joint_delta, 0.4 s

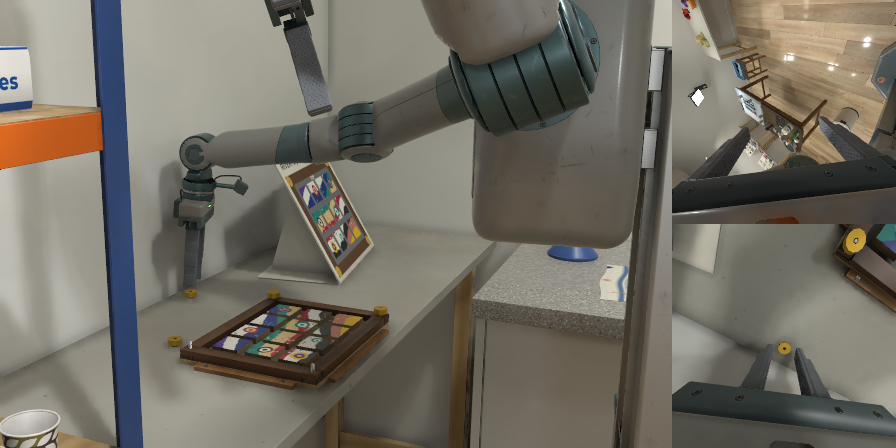R joints 61 39 -60 49 67 -78 -8, 749 -480 45, 10 3 -100, -23 97 0, 40. L joints 157 16 -134 132 150 -98 76, 273 261 519, -41 65 -64, -1 -70 -71, 128. Torso joints 877. Base. Camera 35 999 539, 26 -94 -23, -96 -27 1

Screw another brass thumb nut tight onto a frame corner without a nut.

R498499499498497505498500 B500500500
